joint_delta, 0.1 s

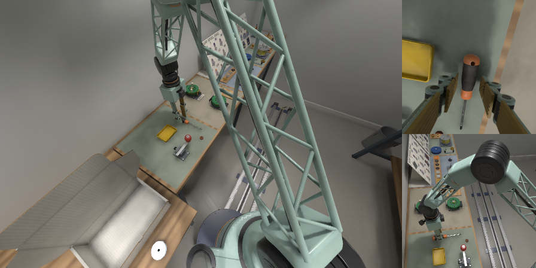R joints -35 45 102 -6 38 153, 654 418 49, -4 -11 -99, 92 -38 0, 46. Torso joints 166. Base. Camera 52 219 725, 57 7 -82, 12 -99 0

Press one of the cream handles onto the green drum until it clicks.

R508473492503535487479 B500500500
